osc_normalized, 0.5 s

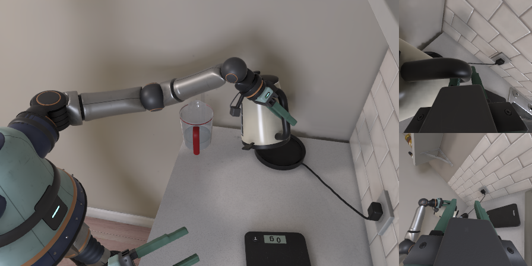R 513 -104 287, 80 60 8, 47 -53 -71, 44. L 718 346 246, 73 4 -68, 47 -75 46, 23. Camera 598 -391 849, -14 72 -68, 98 18 -2

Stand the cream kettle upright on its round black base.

[0.000, 0.000, 0.000, 0.000, 0.000, 0.000, -0.11, 0.068, -0.100, -0.235, 0.301, 0.140, -0.465, 1.00]
